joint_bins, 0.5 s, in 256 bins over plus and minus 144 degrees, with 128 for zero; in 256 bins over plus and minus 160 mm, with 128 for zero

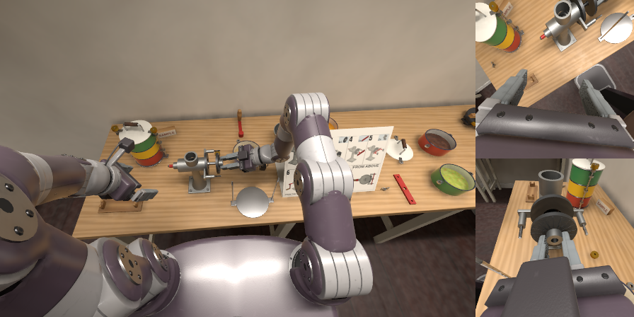R joints -2 65 1 104 -87 -65 -4, 466 27 169, 10 91 -40, 97 0 24, 28. L joints 33 -13 8 148 45 28 64, 302 258 342, 42 -12 -90, -65 -73 -21, 94. Torso joints 896. Base. Head -3 56. Camera 14 -3 861, 56 -3 -83, -5 -100 0

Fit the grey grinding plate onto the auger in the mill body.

127 128 128 128 129 128 128 0 128 128 128 128 128 128 128 255 128 128 128 128 128 128
